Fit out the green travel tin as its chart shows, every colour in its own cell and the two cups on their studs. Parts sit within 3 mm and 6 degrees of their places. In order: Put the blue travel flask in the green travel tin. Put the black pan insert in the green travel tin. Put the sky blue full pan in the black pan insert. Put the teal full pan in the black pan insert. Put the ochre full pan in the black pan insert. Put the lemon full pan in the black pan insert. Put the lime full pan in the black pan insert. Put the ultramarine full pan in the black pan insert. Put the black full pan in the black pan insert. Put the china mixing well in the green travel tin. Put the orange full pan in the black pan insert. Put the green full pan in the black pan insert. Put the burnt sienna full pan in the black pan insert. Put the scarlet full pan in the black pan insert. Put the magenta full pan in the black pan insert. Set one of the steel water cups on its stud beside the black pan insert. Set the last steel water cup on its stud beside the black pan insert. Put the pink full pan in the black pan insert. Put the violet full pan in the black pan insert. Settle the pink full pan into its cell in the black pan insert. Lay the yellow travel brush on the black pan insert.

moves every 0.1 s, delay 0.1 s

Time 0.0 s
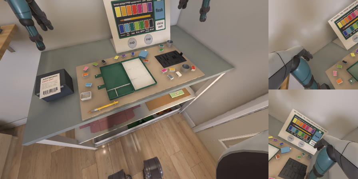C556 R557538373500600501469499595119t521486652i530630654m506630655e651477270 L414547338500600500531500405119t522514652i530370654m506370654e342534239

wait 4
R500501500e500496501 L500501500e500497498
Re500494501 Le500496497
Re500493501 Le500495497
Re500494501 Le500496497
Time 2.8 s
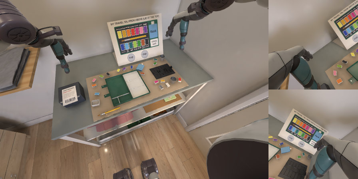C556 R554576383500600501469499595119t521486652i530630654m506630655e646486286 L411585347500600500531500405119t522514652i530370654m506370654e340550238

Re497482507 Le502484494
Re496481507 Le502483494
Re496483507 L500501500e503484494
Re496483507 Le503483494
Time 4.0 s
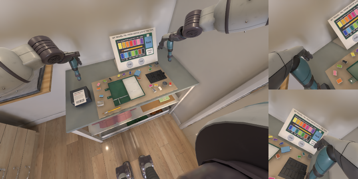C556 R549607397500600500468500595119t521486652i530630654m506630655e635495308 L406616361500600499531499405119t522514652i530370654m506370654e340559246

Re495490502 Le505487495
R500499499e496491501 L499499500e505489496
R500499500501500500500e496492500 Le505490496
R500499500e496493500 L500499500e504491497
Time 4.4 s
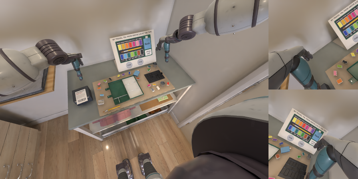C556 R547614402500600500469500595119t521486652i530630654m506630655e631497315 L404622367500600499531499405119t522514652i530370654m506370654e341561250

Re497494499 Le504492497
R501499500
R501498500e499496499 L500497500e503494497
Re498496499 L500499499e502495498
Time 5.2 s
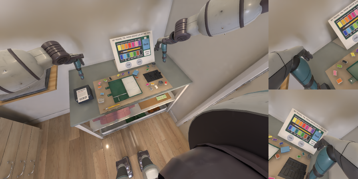C556 R545618408500600501469500595119t521486652i530630654m506630654e626498322 L402627372500600500531499405119t522514652i530370654m506370654e341561254

hold
hold
hold
Ri499500500m500498500
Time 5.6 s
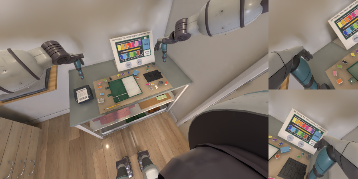C556 R546618408500600501469499595119t521486652i530630654m506630655e626498321 L402627372500600500531500405119t522514652i530370654m506370654e341561254

Ri497500500m500476498
Ri494500500m500447482
Ri493500499m502432454
Rm503449448
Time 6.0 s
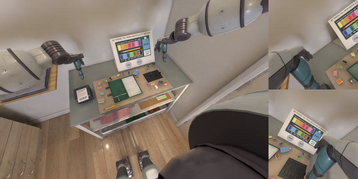C556 R546618408500600501469499595111t521486652i527630653m506605651e626498321 L402627372500600500531500405119t522514652i530370654m506370654e341561254

Rm502476461
hold
Rm500498492
Rm500500494
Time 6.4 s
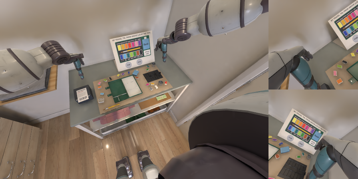C556 R546618408500600501469499595084t521486652i522626654m508554598e626498321 L402627372500600500531500405119t522514652i530370654m506370654e341561254

hold
R502499500
R505499501500501500500
R508499501
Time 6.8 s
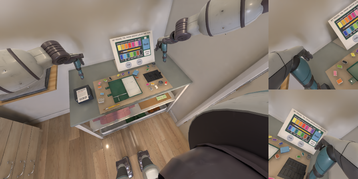C556 R546618408500600501469499595084t521486652i522625654m508555593e626498321 L402627372500600500531500405119t522514652i530370654m506370654e341561254

R512500501500502500500
R515500500500502501500
R518500500500503501500
R521500500501503501500
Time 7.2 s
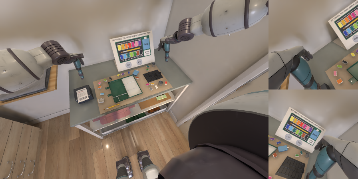C556 R551618408499600501472499596084t521486652i522625654m508555593e629499319 L402627372500600500531500405119t522514652i530370654m506370654e341561254

R523501499500504500500e518511486
R525503498500504501500e518511485
R527503499500505501500e518511484
R528504497500505501500e519511482
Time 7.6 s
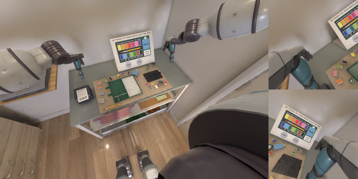C556 R561618409498600501477498597084t521486652i522625654m508555593e636503314 L402627373500600500531500405119t522514652i530370654m506370654e341561254

R529507495499505501500e520514481
R529508494499505502500e521518480
R530510493499505502500e521521479
R529513492499505503500
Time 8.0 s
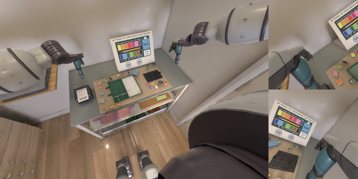C556 R573621407496600500485499599084t521486652i522625654m508555593e644508306 L402627372500600500531500405119t522514652i530370654m506370654e341561254

R527511492499505503500
R526515490498505503500e519526477
R523517490498504503500e518531478
R520516492499504504500e517534477
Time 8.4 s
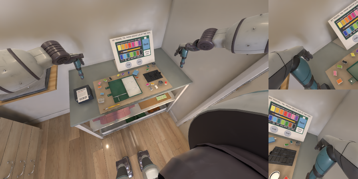C556 R585627403491600499492500600084t521486652i522625654m508555593e653519296 L402627372500600500531500405119t522514652i530370654m506370654e341561254

R516516493499503504500e514534480
R512515494499503504500e512534482
R508514496500502503500e509534485
R503511499500501503500
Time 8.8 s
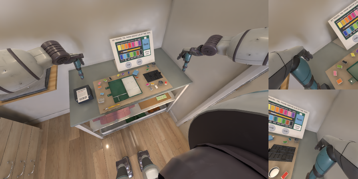C556 R591633400485599498496502600084t521486652i522625654m508555593e659533287 L402627372500600500531500405119t522514652i530370654m506370654e341561254

R500509502500500503500e504533490
R497510502500499503500e501535491
R492510504500498503500e499534495
R487506507501498503500e497532499
